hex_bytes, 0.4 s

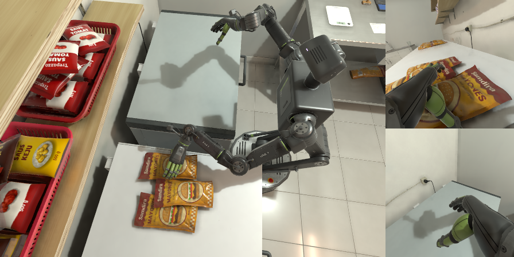R 116 827 985, -61 78 -13, -21 0 98, 88, tips 15 -5 125, 21 98 125, 4 98 125, -12 99 122, -28 99 105. L -143 1139 380, -49 85 -20, 14 30 94, 96, tips 15 36 106, 21 -130 107, 4 -131 108, -13 -131 105, -30 -124 85. Camera 1177, -1 89 46, 100 1 0

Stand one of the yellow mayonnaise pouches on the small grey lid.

80080080080080080013F8008008008008008008008008008008008008008008007D081E85E800800800000800800800800800800800800800800800800800800800
